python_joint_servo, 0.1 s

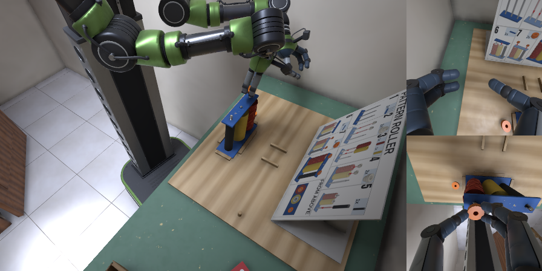R joints -45 23 77 39 -89 120, 403 205 202, -13 -5 -99, 36 -93 0, 19, tips 0 -17 144, 12 19 146, -12 18 146. L joints 48 -12 105 57 -86 39, 457 418 171, 68 18 -71, 25 -97 0, 46, tips 0 32 129, 12 -31 131, -12 -31 131. Torso joints 834. Base. Camera 737 -282 687, -48 40 -78, 67 74 -4
right.servo_j([-0.778, 0.407, 1.352, 0.680, -1.555, 2.097])
right.gripper.move(0.019)
right.move_thumb(0.000, -0.017, 0.144)
right.move_index(0.012, 0.019, 0.146)
right.move_middle(-0.012, 0.018, 0.146)
left.servo_j([0.831, -0.207, 1.828, 0.991, -1.493, 0.683])
left.gripper.move(0.046)
left.move_thumb(0.000, 0.032, 0.129)
left.move_index(0.012, -0.031, 0.131)
left.move_middle(-0.012, -0.031, 0.131)
torso.move(0.834)
base.move(0.000, 0.000, 0.000)

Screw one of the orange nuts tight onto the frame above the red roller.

right.servo_j([-0.779, 0.408, 1.343, 0.680, -1.548, 2.093])
right.gripper.move(0.004)
right.move_thumb(0.000, 0.005, 0.133)
right.move_index(0.012, -0.004, 0.136)
right.move_middle(-0.012, -0.003, 0.137)
left.move_index(0.012, -0.032, 0.131)
